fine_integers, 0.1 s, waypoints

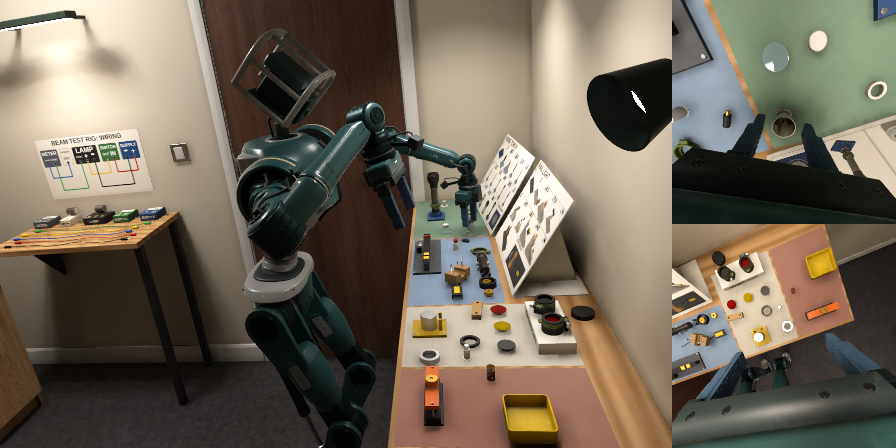R 355 -308 362, 28 -4 -96, -14 -99 0, 110. L 521 455 46, 0 0 -100, 51 86 0, 52. Base. Camera 440 -1331 723, -21 92 -34, 98 17 -14
35484,-30827,36238,30801,-2134,4433,11000,52132,45478,4575,-8256,-30274,14,5166,0,0,0

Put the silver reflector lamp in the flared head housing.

35545,-30803,36258,30785,-2022,4297,11000,52130,45476,4648,-8255,-30274,5,2566,0,1,1
